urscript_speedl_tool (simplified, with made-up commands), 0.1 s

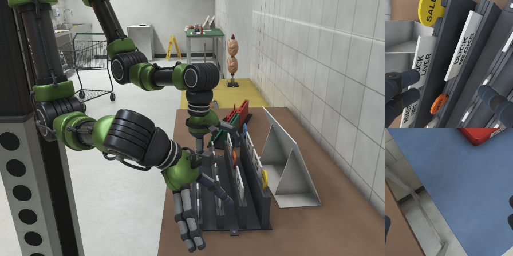R 30 409 545, 50 81 -29, -49 0 -87, 126, tips 0 -75 146, 12 74 147, -12 74 147. L 83 423 890, 54 83 15, -80 56 -23, 64, tips 0 41 145, 12 -40 147, -12 -40 147. Base. Camera 622, -1 37 93, 100 2 0

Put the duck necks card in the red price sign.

right: speedl(in_tool([-0.002, 0.011, 0.000, 0.00, 0.00, 0.00]), a=5)
right: rq_move(0)
right: set_thumb([0.000, 0.000, 0.000])
right: set_index([0.000, 0.000, 0.000])
right: set_middle([0.000, 0.000, 0.000])
left: speedl(in_tool([0.007, 0.006, -0.006, 0.00, 0.00, 0.00]), a=5)
left: rq_move(127)
left: set_thumb([0.000, 0.000, 0.000])
left: set_index([0.000, 0.000, 0.000])
left: set_middle([0.000, 0.000, 0.000])
set_base([0.049, 0.069, -0.17])
